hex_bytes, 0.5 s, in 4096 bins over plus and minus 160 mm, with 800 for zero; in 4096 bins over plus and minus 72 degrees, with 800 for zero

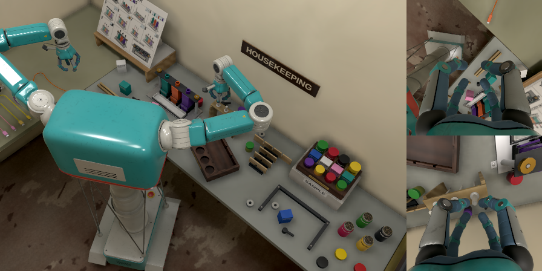R 130 1355 1132, 0 100 0, 20 0 98, 25, tips 0 -19 123, 19 0 123, 0 19 123, -19 0 123. L -560 1275 1230, 1 100 -1, -67 1 75, 35, tips 0 24 123, 24 0 123, 0 -24 123, -24 0 123. Base. Camera 1545, 3 83 56, 100 -4 0

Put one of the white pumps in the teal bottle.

8068109AA800800800CD0800800800800800800800800800800800800800800800800800800B94800800800800800800800800800800800800800800800
